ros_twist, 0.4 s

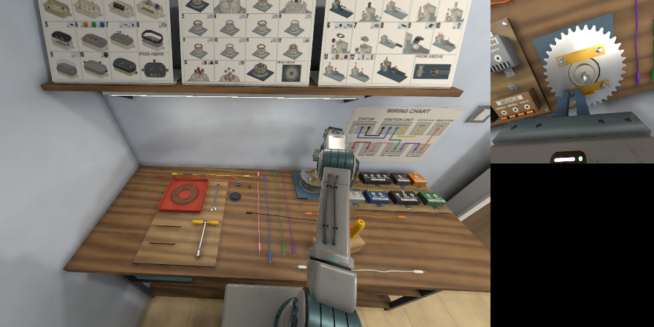R 724 -227 100, 0 0 -100, 20 98 0, 12. Base. Head 2 41. Camera 8 153 761, 75 3 -66, 4 -100 0

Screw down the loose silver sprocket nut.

twist: {linear: {x: 0.000, y: 0.000, z: -0.001}, angular: {x: -0.01, y: 0.00, z: -1.96}}
gripper: {position: 0.000}
cmd_vel: {linear: {x: 0.000, y: 0.000}, angular: {z: 0.000}}
head: {pan: 0.00, tilt: 0.00}
